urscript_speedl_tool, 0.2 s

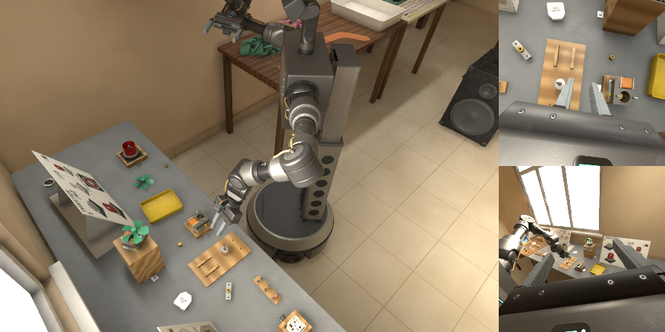R -107 646 1308, -29 7 -96, -95 -14 27, 110. L -107 1095 690, -43 84 -32, -61 0 79, 30. Base. Camera 1216, 1 73 68, 100 -1 0

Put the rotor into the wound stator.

speedl(in_tool([0.000, 0.000, 0.000, 0.00, 0.00, 0.00]), a=5) # right
rq_move(0) # right
speedl(in_tool([-0.019, -0.149, -0.008, -0.04, 0.16, 0.07]), a=5) # left
rq_move(186) # left
set_base([0.000, 0.000, 0.00])
